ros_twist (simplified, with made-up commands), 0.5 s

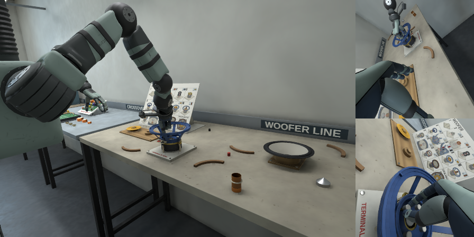R 518 -87 78, 4 4 -100, 71 70 5, 1, tips 13 30 105, 13 49 106, 5 37 55, -8 35 49. L 412 320 173, 1 0 -100, -34 94 -1, 81, tips 13 18 100, 17 -93 103, 3 -97 101, -11 -97 98. Base. Camera -45 -718 351, 70 68 -23, 68 -73 -7

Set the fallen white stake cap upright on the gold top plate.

right_twist: {linear: {x: -0.001, y: 0.002, z: -0.005}, angular: {x: 0.00, y: 0.02, z: 0.00}}
right_gripper: {position: 0.000}
right_thumb: {thumb_x: 0.000, thumb_y: 0.000, thumb_z: 0.000}
right_index: {index_x: 0.000, index_y: 0.000, index_z: 0.000}
right_middle: {middle_x: 0.000, middle_y: 0.000, middle_z: 0.000}
right_ring: {ring_x: 0.000, ring_y: 0.000, ring_z: 0.000}
left_twist: {linear: {x: 0.000, y: 0.000, z: 0.000}, angular: {x: 0.00, y: 0.00, z: 0.00}}
left_gripper: {position: 0.081}
left_thumb: {thumb_x: 0.000, thumb_y: 0.000, thumb_z: 0.000}
left_index: {index_x: 0.000, index_y: 0.000, index_z: 0.000}
left_middle: {middle_x: 0.000, middle_y: 0.000, middle_z: 0.000}
left_ring: {ring_x: 0.000, ring_y: 0.000, ring_z: 0.000}
cmd_vel: {linear: {x: 0.000, y: 0.000}, angular: {z: 0.000}}
